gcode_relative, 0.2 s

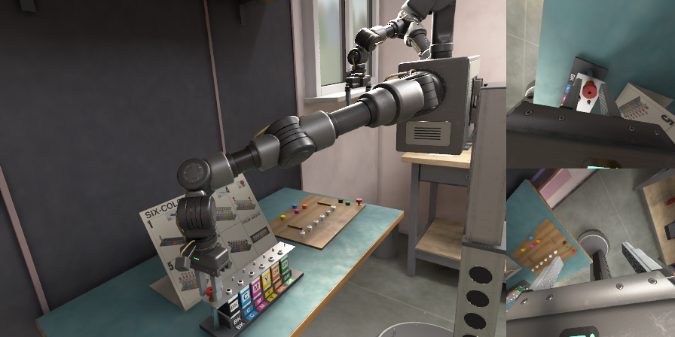R 420 -280 430, 0 -1 -100, -42 -91 0, 110. L 378 800 122, 0 0 -100, 100 8 0, 33. Base. Camera -133 1209 606, 61 -74 -28, -78 -61 -10

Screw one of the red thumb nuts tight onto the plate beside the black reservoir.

T2 G91 G1 X0.0 Y0.0 Z0.0 A0.0 B0.0 C0.5 S16.9
